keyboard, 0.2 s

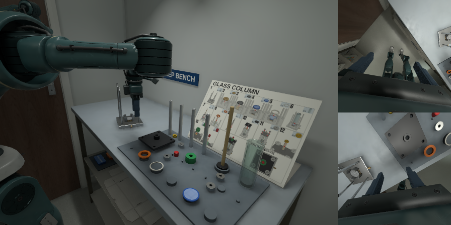R -136 266 703, 0 100 1, 30 1 -95, 62. L -614 73 873, 0 100 0, 97 0 -25, 110. Base. Camera 412, 1 36 93, 100 -3 0

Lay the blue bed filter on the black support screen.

R> d20 f10 s43 e1
